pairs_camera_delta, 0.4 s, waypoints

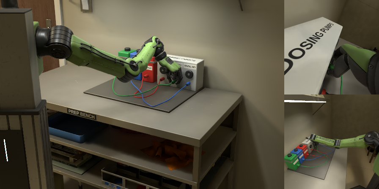R 166 -71 1908, 9 85 53, 84 21 -49, 22, tips 13 26 124, 24 64 126, 9 64 125, -10 43 57. Base. Camera 654, 0 -94 -35

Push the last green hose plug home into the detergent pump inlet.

position x=-3 y=+2 z=-5 rotation rx=-2.4 ry=-0.8 rz=+2.1 grip=+1 thumb thumb_x=+1 thumb_y=+1 thumb_z=+0 index index_x=+0 index_y=+2 index_z=+0 middle middle_x=-2 middle_y=+3 middle_z=+0 ring ring_x=+0 ring_y=-2 ring_z=+8 | base forward=+0 left=+0 turn_left=+0.0
